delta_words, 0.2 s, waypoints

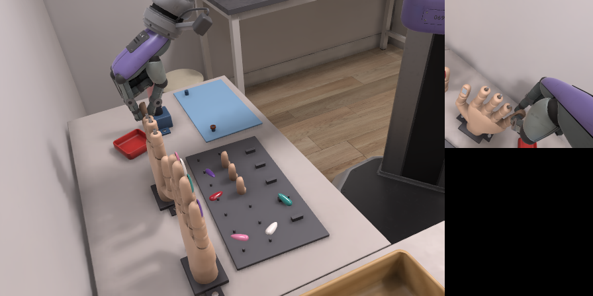R -168 343 562, -1 100 -2, -91 -2 -42, 0, tips 15 41 119, 16 63 122, 7 32 70, -8 29 64, -17 31 56. Base. Camera 1312, -7 61 79, 99 11 0

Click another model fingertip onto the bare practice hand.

R left 2 up 1 near 1 tipaway 0 open 1t502513495i502485496m500500500r500500499l500499501 B500500500
